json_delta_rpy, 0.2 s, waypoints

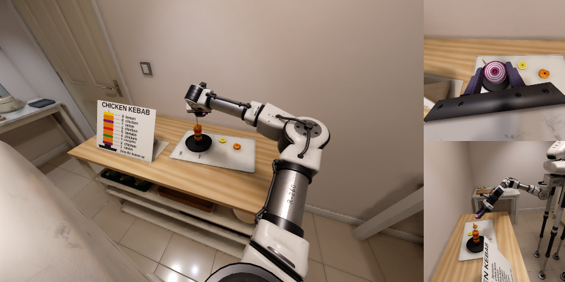R 796 429 265, 65 37 -66, 49 -87 0, 49. Base. Camera 244 43 607, 67 39 -63, 50 -86 0

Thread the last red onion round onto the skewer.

{"arm": {"position": {"x": 6.6, "y": 12.5, "z": 2.0}, "grip": 0.39}}
